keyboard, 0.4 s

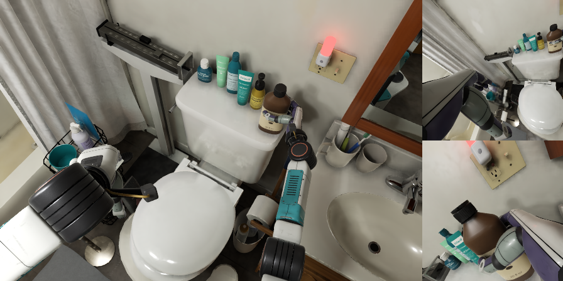R 214 881 659, -67 26 70, 72 0 69, 75, tips 15 6 122, 21 103 119, 4 88 123, -12 90 120, -28 87 105. L -175 564 242, 0 100 0, 24 0 -97, 93, tips 15 10 122, 21 -103 119, 4 -105 123, -13 -106 119, -28 -102 98. Camera 1897, 0 86 51, 100 0 0

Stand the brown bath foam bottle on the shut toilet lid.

R> a1 x6 thumb 0 1 0 middle 0 -6 0 ring 0 -3 0 little 1 -5 1
